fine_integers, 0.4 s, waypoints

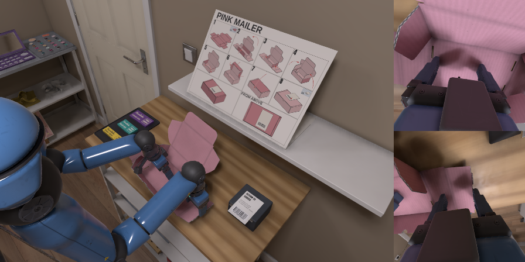R 475 -206 896, 8 4 -100, -11 -99 -5, 64. L 516 27 868, 26 -3 -96, -11 -99 0, 93. Base. Camera 86 -590 1808, 52 50 -70, 69 -72 0
47460,-20612,89623,-30911,1733,-1258,6381,51566,2710,86781,30941,-1749,4174,9309,0,0,0

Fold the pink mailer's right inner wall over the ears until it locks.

47892,-18277,90839,-30604,1731,-1667,5968,51496,2645,85357,30898,-1759,4016,9357,-3,-2,-1
